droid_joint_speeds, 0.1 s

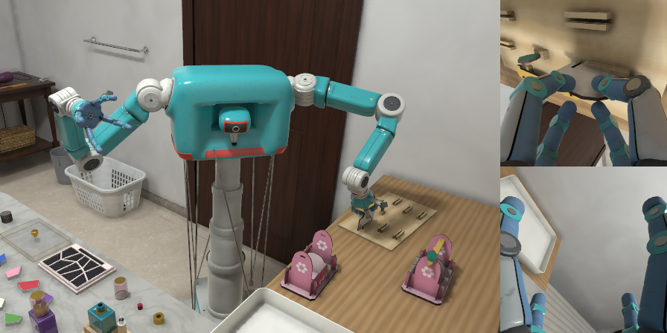R joints -3 44 51 132 -80 67 -127, 359 -412 482, 83 56 -7, 55 -76 35, 126, tips 0 -73 123, 72 0 123, 0 72 123, -72 0 123. L joints 63 70 -101 109 -110 87 45, 295 464 81, -30 51 -81, 90 -15 -42, 26, tips 0 19 123, 19 0 123, 0 -19 123, -20 0 123. Torso joints 547. Base. Camera 1455 -329 853, -87 25 -42, 26 97 4

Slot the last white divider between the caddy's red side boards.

[0.00, 0.00, 0.00, 0.00, 0.00, 0.00, 0.00, 0.00, 0.000, 0.000, 0.000, 0.000, 0.000, 0.000, 0.000, 0.000, 0.000, 0.000, 0.000, 0.000, -0.10, -0.01, -0.03, -0.08, -0.09, -0.10, -0.02, 0.80, 0.000, 0.000, 0.000, 0.000, 0.000, 0.000, 0.000, 0.000, 0.000, 0.000, 0.000, 0.000, 0.000, 0.000, 0.000, 0.00]
